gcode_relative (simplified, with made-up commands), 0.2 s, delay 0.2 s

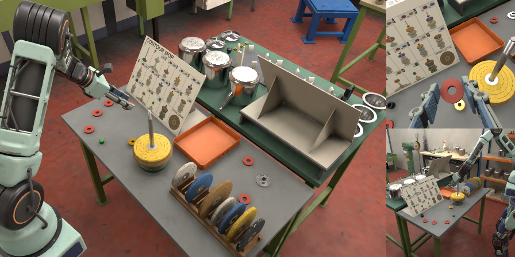R 556 220 252, 59 -27 -77, -42 -91 0, 44. Base. Camera -34 -514 1046, 57 40 -71, 61 -79 4

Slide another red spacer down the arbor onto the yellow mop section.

G91 G1 X-4.3 Y-34.9 Z27.8 A-0.1 B-0.1 C-0.9 S34.3
